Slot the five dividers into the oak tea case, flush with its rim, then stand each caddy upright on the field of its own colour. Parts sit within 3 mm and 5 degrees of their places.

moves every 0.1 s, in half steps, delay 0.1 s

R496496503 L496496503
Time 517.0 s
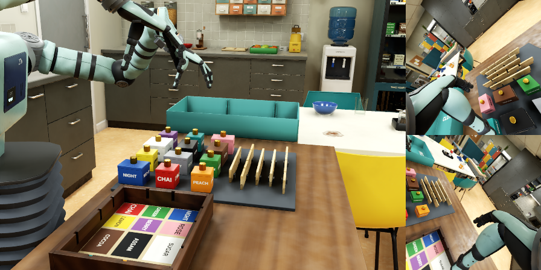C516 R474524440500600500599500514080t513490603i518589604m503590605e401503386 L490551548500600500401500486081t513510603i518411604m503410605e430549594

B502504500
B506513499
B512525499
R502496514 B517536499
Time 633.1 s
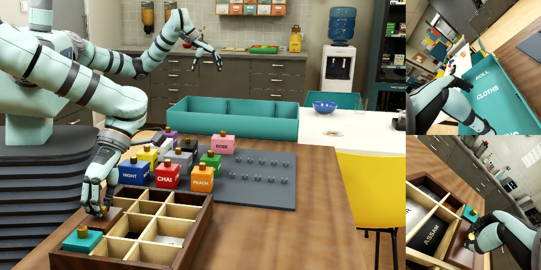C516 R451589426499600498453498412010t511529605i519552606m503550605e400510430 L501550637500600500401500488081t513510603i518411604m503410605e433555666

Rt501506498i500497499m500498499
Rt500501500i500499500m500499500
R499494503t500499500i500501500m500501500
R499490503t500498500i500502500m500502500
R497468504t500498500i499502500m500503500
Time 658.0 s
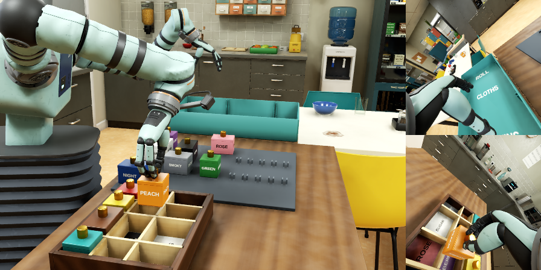C516 R473573433500600502451501413010t511527605i519549606m504551606e419504437 L501550637500600500401500488081t513510603i518411604m503410605e433555667

R458498405
R460500415
R468500431497502499500
R476500449
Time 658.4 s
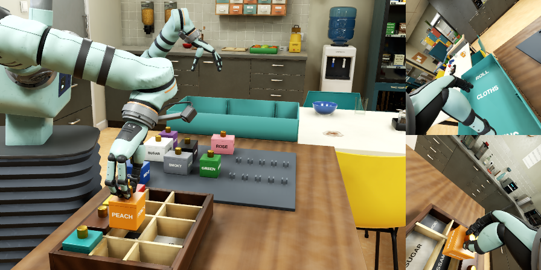C516 R465574413499600501450500413010t511527605i519549606m504551606e406509432 L501550637500600500401500488081t513510603i518411604m503410605e433555666

R482500466
R487498477
R490498483
R493500490e506494504
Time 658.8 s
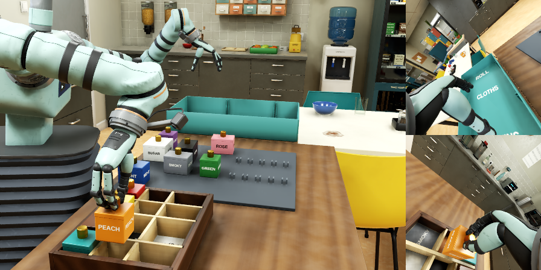C516 R462575405500600500450500414010t511527605i519549606m504551606e402510431 L501550637500600500401500488081t513510603i518411604m503410605e433555666

R496502495e508490503
R496502500
hold
hold
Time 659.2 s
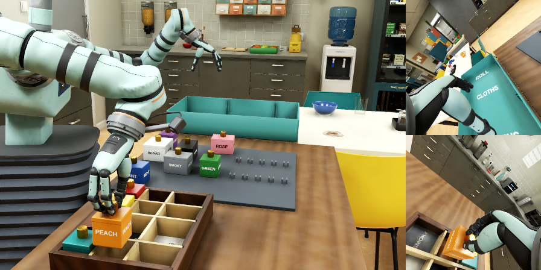C516 R461576404500600500450500414010t511527605i519549606m504551606e402509431 L501550637500600500401500488081t513510603i518411604m503410605e432554666

R499496503
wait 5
R497494504
hold
hold
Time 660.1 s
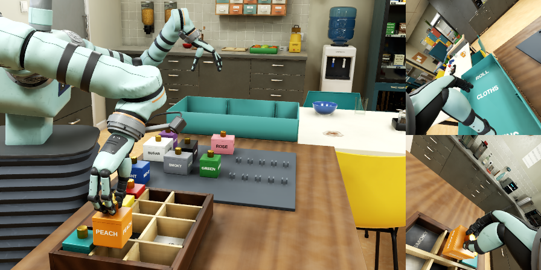C516 R461576404500600500450500414010t511527605i519549606m504551606e402509431 L501550637500600500401500488081t513510603i518411604m503410605e433555666

hold
R496500500502504499500
R496506497505506496500
R497512499503504496500
R496516502
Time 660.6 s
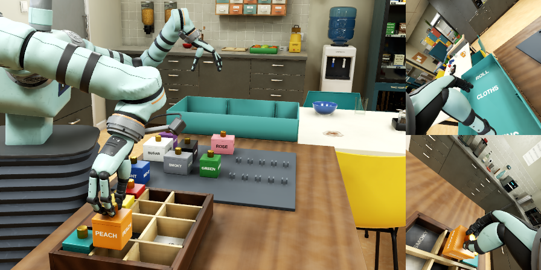C516 R461577404501600502448502415010t511527605i519549606m504551606e402509431 L501550637500600500401500488081t513510603i518411604m503410605e433555666

R496518502
R498522501
R499522503
R497522504
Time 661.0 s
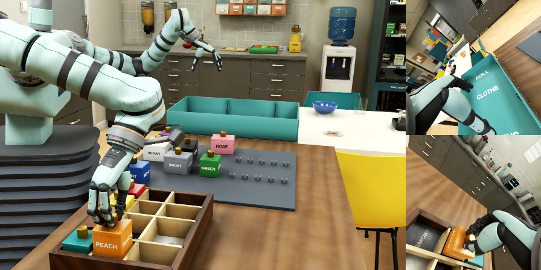C516 R461583403501600502447502415010t511527605i519549606m504551606e404509431 L501550637500600500401500488081t513510603i518411604m503410605e433555666

R496522502
R496518502
R496512502
R499506503
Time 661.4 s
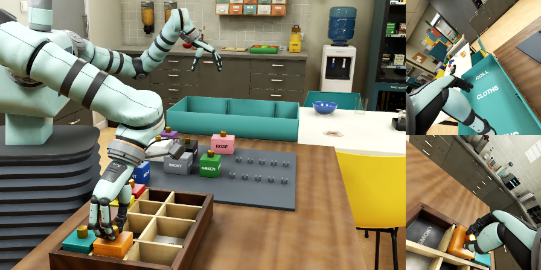C516 R461588404501600502447502415010t511527605i519549606m504551606e407510431 L501550637500600500401500488081t513510603i518411604m503410605e433555666

R499500503
hold
hold
Rt501506499i499497499m500497499
Rt500501500i500499500m500499500
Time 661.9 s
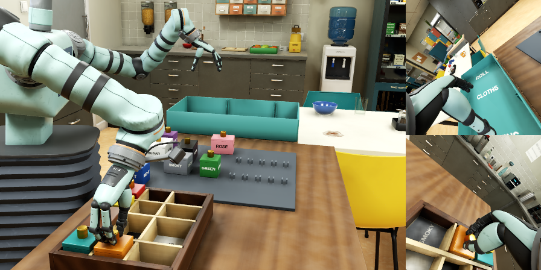C516 R461590404501600502447502415011t511527605i519549606m504551606e408510432 L501550637500600500401500488081t513510603i518411604m503410605e433555666

R498494501t500499500i500501500m500501500
R498488501t500499500i500502500m500502500
R497468504t500498500i500503500m500502500
R500450513t500498500i500503500m500503500
R507456554t501493499i500508499m500507499
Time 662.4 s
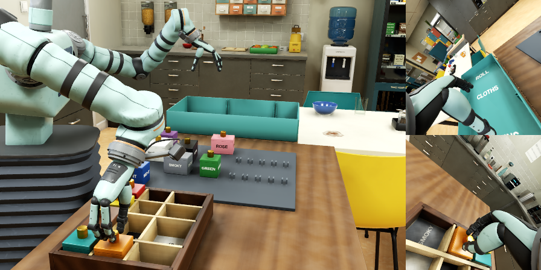C516 R461587404501600502447502415015t511525606i519551606m504553606e406510431 L501550637500600500401500488081t513510603i518411604m503410605e433555666

R515472594t501490499i500512499m501512499
R520484614500498500500m501509500
R522492622m501505500
R521494625501498502500
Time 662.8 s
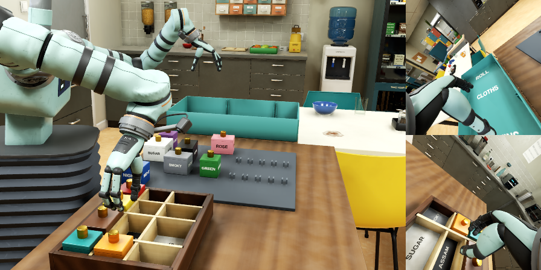C516 R465580421502600501448502415034t512516605i519562605m505563605e407509432 L501550637500600500401500488081t513510603i518411604m503410605e432555666

R521494625t501500500
R519496626
R520496628500498500500
R521496629
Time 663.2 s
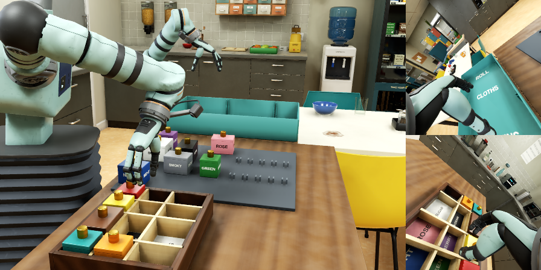C516 R469580448501600501449501414037t512514605i519564605m505564605e421507436 L501550637500600500401500488081t513510603i518411604m503410605e433554666

R521498631503498501500
R523498630503498501500
R521498631
R520500628501498502500
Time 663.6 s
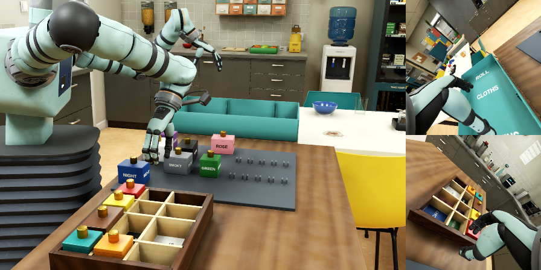C516 R475580476501600500450501413037t513515605i519564605m505564605e440507448 L501550637500600500401500488081t513510603i518411604m503410605e433554666

R521500625
R520500623
R518500619502498499500
R518502615
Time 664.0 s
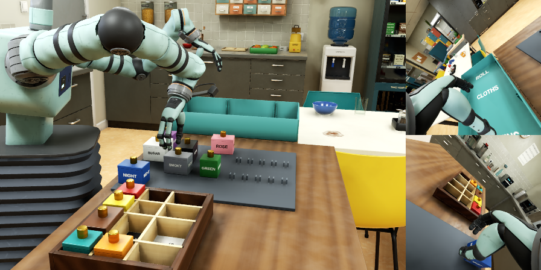C516 R480580503500600500451500413037t513515605i519564605m505564605e456510467 L501550637500600500401500488081t513510603i518411604m503410605e432554666

R518502611
R517502607502498499500
R515504599
R512506583500498500500
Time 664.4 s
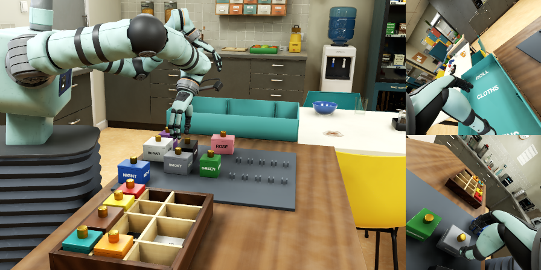C516 R484580528500600500453500412037t513515605i519564605m505564605e465512488 L501550637500600500401500488081t513510603i518411604m503410605e432554666

R509506562
R505504544
R503504530
R502504519
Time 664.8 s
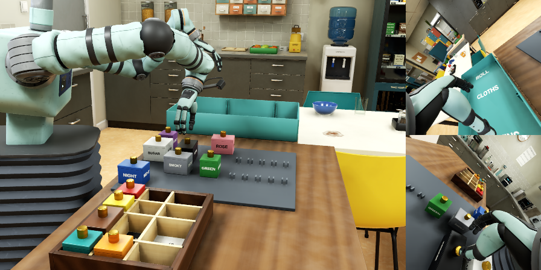C516 R486582543500600499453499412037t513515605i519564605m505564605e467515503 L501550637500600500401500488081t513510603i518411604m503410605e432554667

R501504513
R500504504
R498504501
hold
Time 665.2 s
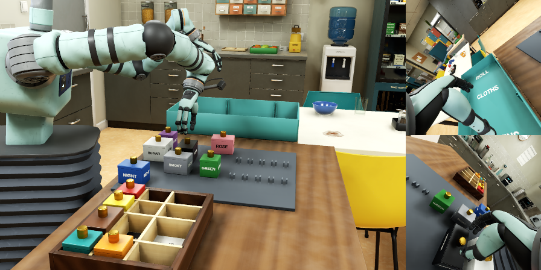C516 R487583546500600499453499412037t513515605i519564605m505564605e468516507 L501550637500600500401500488081t513510603i518411604m503410605e432554667

hold
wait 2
R498498496
R497498495
R497498495
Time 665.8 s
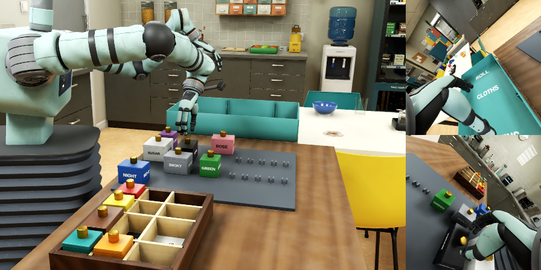C516 R487584546500600500453500412037t513515605i519564605m505564605e468516507 L501550637500600500401500488081t513510603i518411604m503410605e432554667

hold
hold
R496506497t500503500i500499500m500497500
R495516498t500506500i500496500m500495500
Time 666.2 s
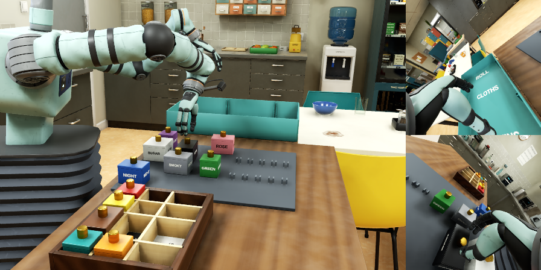C516 R487584546500600500453500412037t513515605i519564605m505564605e468516506 L501550637500600500401500488081t513510603i518411604m503410605e432554667

R496524500m500495500
R497528499t500506500i501496501m500495500
R496522497t500505500i501496501m500495500
R496512497t500505500i500495500m500495500
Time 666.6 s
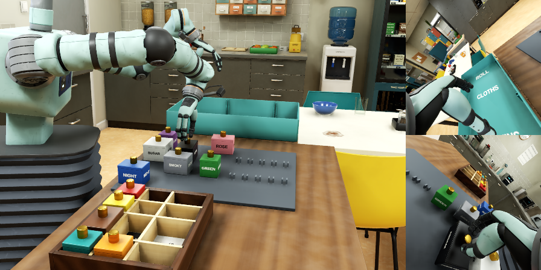C516 R487590546500600499453499412027t513520605i520561605m505559605e468520506 L501550637500600500401500488081t513510603i518411604m503410605e432554667

R497504499t500505500i500493500m500494500
Rt500505500i500493500m500494500
Rt500505500i500494500m500494500
Rt500500499i500493500
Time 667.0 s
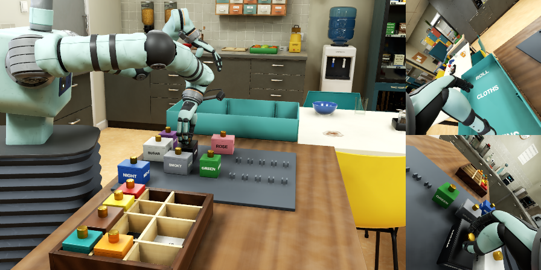C516 R487591546500600500453500412014t513526605i520554606m505552606e468522507 L501550637500600500401500488081t513510603i518411604m503410605e432554667

Rt500508498i498496499m499495499
Rt500513497i497493498m499493497
Rt499513497
Ri499494498
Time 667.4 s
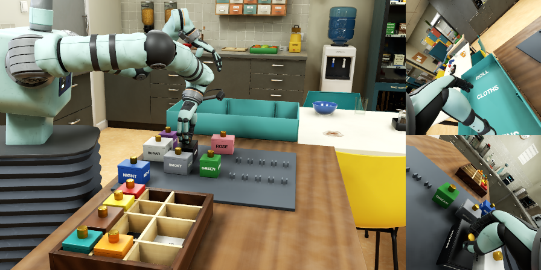C516 R487591546500600500453500412011t513526605i519550606m505549606e468522507 L501550637500600500401500488081t513510603i518411604m503410605e432554667

Rm500495498
hold
hold
hold
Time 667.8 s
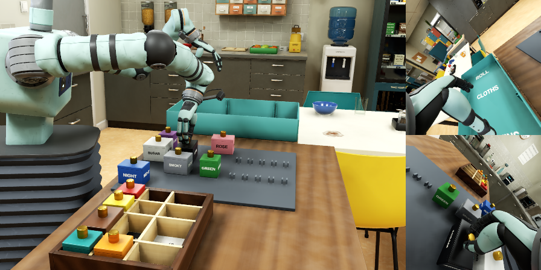C516 R487591546500600500453500412011t512527605i519551606m504549606e468522507 L501550637500600500401500488081t513510603i518411604m503410605e432554667

hold
hold
R498472496
R497442493
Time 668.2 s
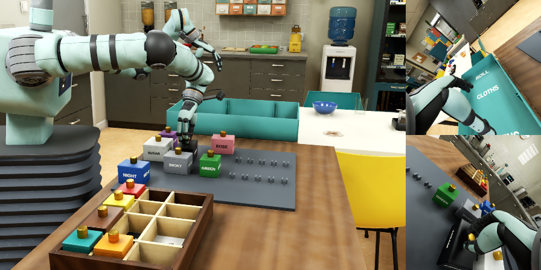C516 R487591546500600499453500412011t512527605i519550606m504549606e468522507 L501550637500600500401500488081t513510603i518411604m503410605e432554667

R493418477
R489406459e487440453
R487414433e483444435
R483430411e474446421
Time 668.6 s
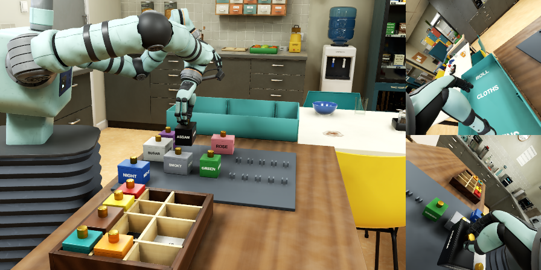C516 R486573539501600500454500411011t511527605i519550606m504549606e466510500 L501550637500600500401500488081t513510603i518411604m503410605e432554667

R480448395501502502500
R480462386
R477478380498502501500
R476488377
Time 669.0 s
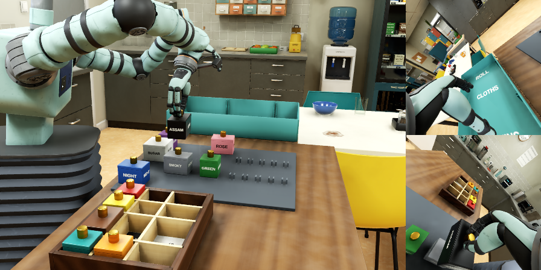C516 R482563516501600501453501412011t511527605i519550606m504549606e459500480 L501550637500600500401500488081t513510603i518411604m503410605e433555667

R475494375498502501500
R477496374498504501500
R476496372
R475496375
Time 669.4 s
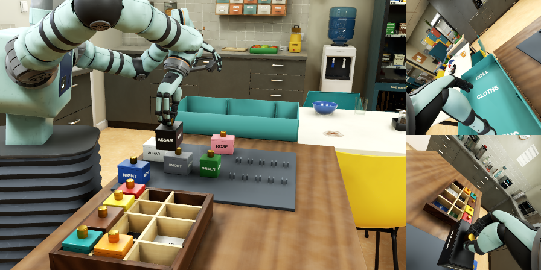C516 R477563489500600501451501413011t511527605i519550606m504550606e445497459 L501550637500600500401500488081t513510603i518411604m503410605e433555667

R475498375498502501500
R475498375
R476498377496502500500
R476500379496502500500
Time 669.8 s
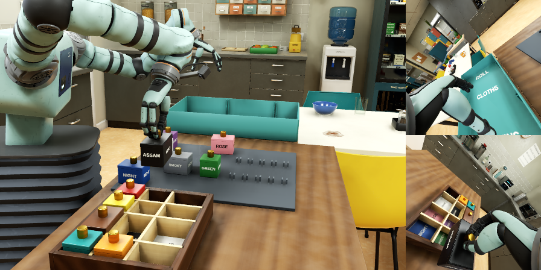C516 R472563462500600501450501413011t511527605i519550606m504550606e428498443 L501550637500600500401500488081t513510603i518411604m503410605e433555667

R477506385
R478512391
R479516399497502499500
R481522412
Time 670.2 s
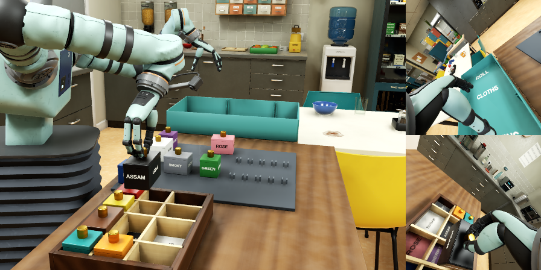C516 R468565437500600501449501414011t511527605i519550606m504550606e413504435 L501550637500600500401500488081t513510603i518411604m503410605e433555666

R485526434
R489528457
R493524475
R494518487
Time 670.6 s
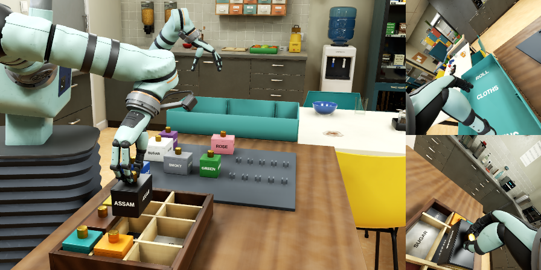C516 R466572424500600500449500414011t511527605i519550606m504550606e407508432 L501550637500600500401500488081t513510603i518411604m503410605e433555666

R495512494
R496508497
R498506501
R496502502
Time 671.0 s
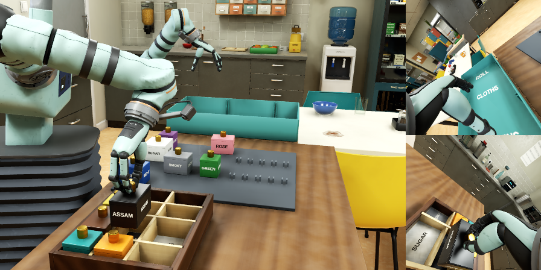C516 R465576422500600500449500414011t511527605i519550606m504550606e407508432 L501550637500600500401500488081t513510603i518411604m503410605e433555666

R496498502
hold
hold
hold
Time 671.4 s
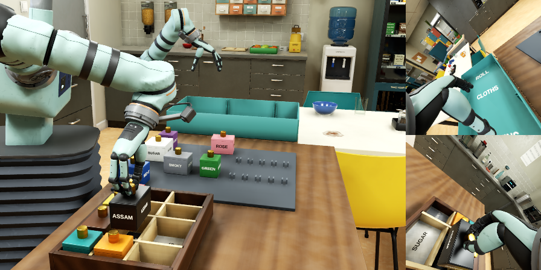C516 R465576422501600500449500414011t511527605i519550606m504550606e407508432 L501550637500600500401500488081t513510603i518411604m503410605e433555666

hold
R498494505
hold
hold
hold
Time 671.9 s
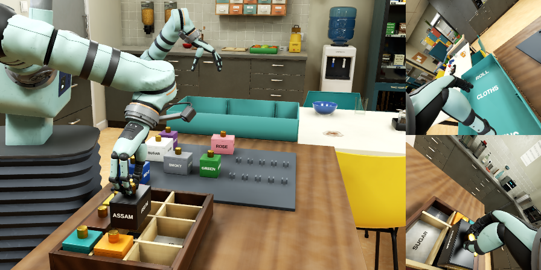C516 R465576423501600500449500414011t511527605i519550606m504550606e408508432 L501550637500600500401500488081t513510603i518411604m503410605e433555666

R496500502499504503500
R497506504499508503500
R499512503
R498516501
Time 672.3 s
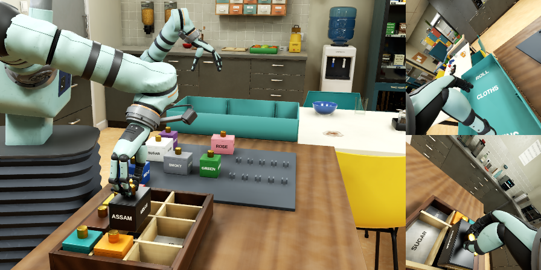C516 R465577423499600499446499416011t511527605i519550606m504550606e409508433 L501550637500600500401500488081t513510603i518411604m503410605e433555666

R496518502
R496520502
R496522502
R497522504
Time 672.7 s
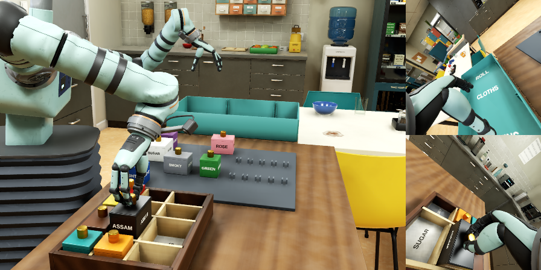C516 R465583423499600499446499416011t511527605i519550606m504550606e412508433 L501550637500600500401500488081t513510603i518411604m503410605e433555666

R499520503e513508500
R498518501
R496514500
R496506502
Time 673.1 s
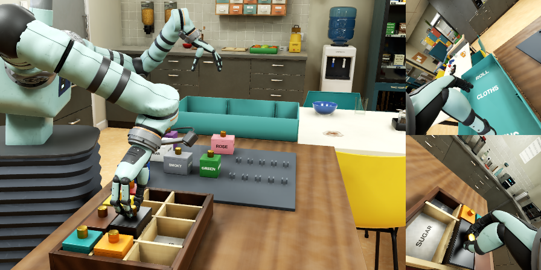C516 R465588423499600499446499416011t511527605i519550606m504550606e414509433 L501550637500600500401500488081t513510603i518411604m503410605e433555666

hold
hold
hold
Rt501506499i500497499m500497499
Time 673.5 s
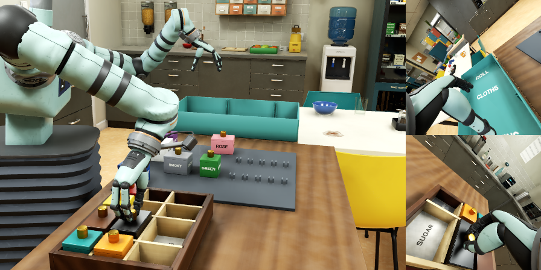C516 R465590423499600499446499416011t511527605i519550606m504550606e415509434 L501550637500600500401500488081t513510603i518411604m503410605e433555666

Rt499500500i500499500m500499500
R498494501t500499500i500501500m500501500
R498488501t500499500i499502500m500502500
R497468504t500498500i499503500m500503500
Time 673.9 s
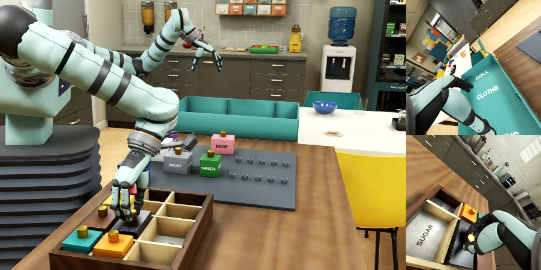C516 R465589423499600499446499416014t511525606i519551606m504551606e414509434 L501550637500600500401500488081t513510603i518411604m503410605e433555666

R499450512t500498500i500503500m500503500
R500458551t501493499i500507499m500508499
R502474594500498500500t501490499i501511499m500512499
R502484614t501492499m501510499
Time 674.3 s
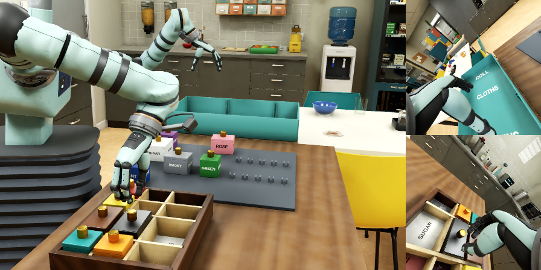C516 R465582430500600499446499416023t511521605i519557606m504557606e412508433 L501550636500600500401500488081t513510603i518411604m503410605e433555666

R502490618501498502500
R503494620
R503494624502498499500
R501496625t501500500
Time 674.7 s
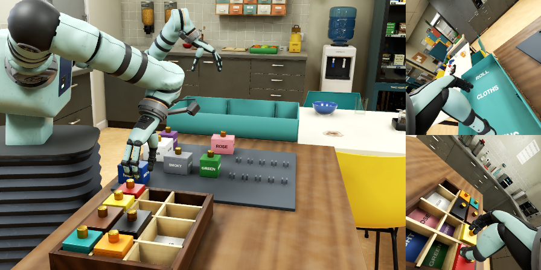C516 R467580456499600499447499415037t512514604i520564605m505564605e423506438 L501550637500600500401500488081t513510603i518411604m503410605e433555666

R501496625503498501500
R502496627503498501500
R503498629
R501498630503498501500
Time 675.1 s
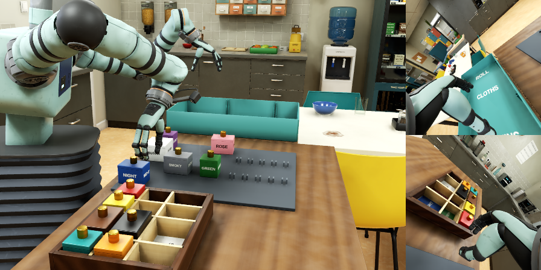C516 R467579484500600499449499414037t513514604i520565605m505565605e440506448 L501550637500600500401500488081t513510603i518411604m503410605e433554666

R501498630
R502498627502498499500
R501500625502498499500
R500500623
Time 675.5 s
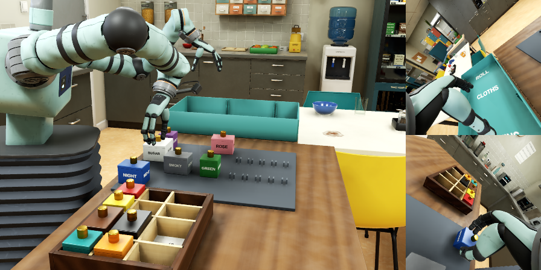C516 R468579511500600499450499413037t513514604i520565605m505565605e457509467 L501550637500600500401500488081t513510603i518411604m503410605e433554666

R501500621503498501500
R502500618
R500502615
R501502610502498499500
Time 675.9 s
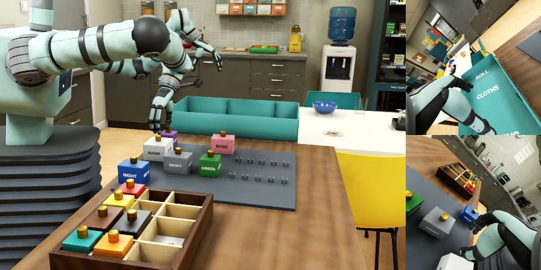C516 R469580538499600499452499413037t513514604i520565605m505565605e466513490 L501550637500600500401500488081t513510603i518411604m503410605e433554666

R502502607
R500504604504498498500
R500504595
R501504577
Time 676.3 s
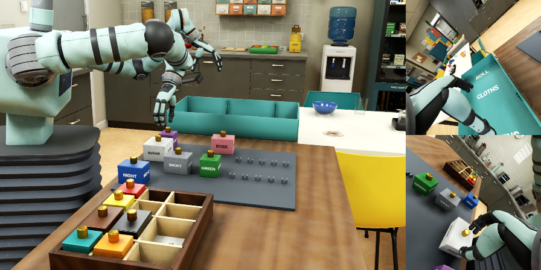C516 R470581561500600499453499412037t513514604i520565605m505565605e467515513 L501550637500600500401500488081t513510603i518411604m503410605e432554667

R500504557502498499500
R499504540
R497504528
R499504516
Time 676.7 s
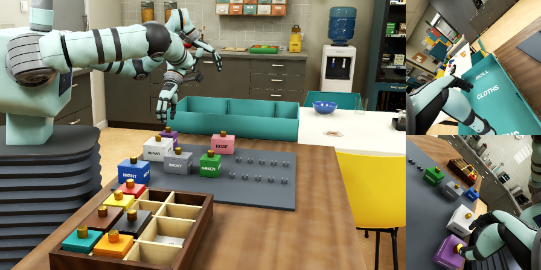C516 R470582573499600499454499411037t513514604i520565605m505565605e464517528 L501550637500600500401500488081t513510603i518411604m503410605e433554666

R500504509
R498504505
R498504501
hold
